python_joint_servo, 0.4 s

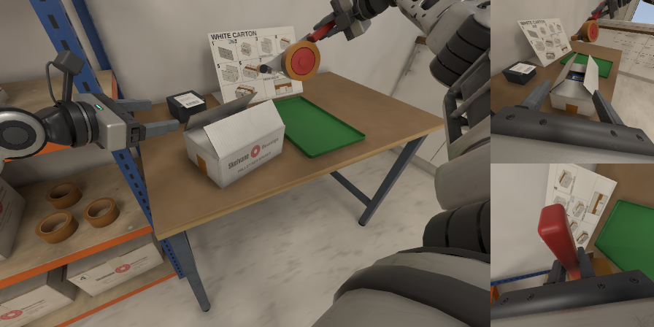R joints 113 64 -101 33 -57 56 23, 589 -645 312, 85 3 -52, -45 -44 -77, 22. L joints 71 22 -67 93 82 -34 160, 524 -115 223, 32 -90 -30, -95 -28 -17, 81. Torso joints 326. Base. Head -34 41. Camera 110 -48 427, 62 -42 -66, -56 -83 0
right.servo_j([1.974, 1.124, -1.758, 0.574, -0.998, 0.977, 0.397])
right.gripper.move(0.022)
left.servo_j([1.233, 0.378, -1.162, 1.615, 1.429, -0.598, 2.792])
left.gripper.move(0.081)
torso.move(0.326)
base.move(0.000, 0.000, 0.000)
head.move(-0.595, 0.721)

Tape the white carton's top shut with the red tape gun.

right.servo_j([1.953, 1.125, -1.713, 0.611, -0.989, 0.984, 0.107])
right.gripper.move(0.000)
left.servo_j([1.236, 0.262, -1.192, 1.503, 1.389, -0.549, 2.838])
